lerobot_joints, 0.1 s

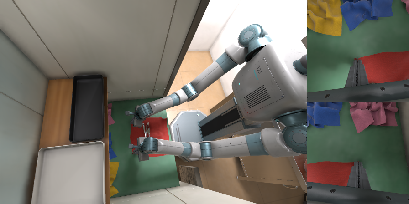R joints 29 -11 -18 74 -10 -91 32, 684 -39 817, 28 -6 -96, -21 -98 0, 2. L joints 25 -1 -10 84 0 -93 10, 680 166 817, 28 1 -96, 0 -100 0, 2. Torso joints 847. Base. Camera 697 257 1850, -16 -38 -91, -98 13 12
{"right_j1.pos": 28.7, "right_j2.pos": -11.3, "right_j3.pos": -18.4, "right_j4.pos": 74.4, "right_j5.pos": -9.8, "right_j6.pos": -91.0, "right_j7.pos": 31.9, "right_grip.pos": 2, "left_j1.pos": 25.0, "left_j2.pos": -1.3, "left_j3.pos": -10.1, "left_j4.pos": 84.3, "left_j5.pos": -0.2, "left_j6.pos": -92.8, "left_j7.pos": 10.2, "left_grip.pos": 2, "t1.pos": 847.2, "forward.pos": 0.0, "left.pos": 0.0, "turn_left.pos": 0.0}

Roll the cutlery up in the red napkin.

{"right_j1.pos": 25.5, "right_j2.pos": -9.4, "right_j3.pos": -23.2, "right_j4.pos": 83.9, "right_j5.pos": -11.3, "right_j6.pos": -93.4, "right_j7.pos": 35.1, "right_grip.pos": 2, "left_j1.pos": 21.0, "left_j2.pos": -0.7, "left_j3.pos": -10.5, "left_j4.pos": 93.6, "left_j5.pos": -0.9, "left_j6.pos": -92.9, "left_j7.pos": 10.5, "left_grip.pos": 2, "t1.pos": 846.5, "forward.pos": 0.0, "left.pos": 0.0, "turn_left.pos": 0.0}
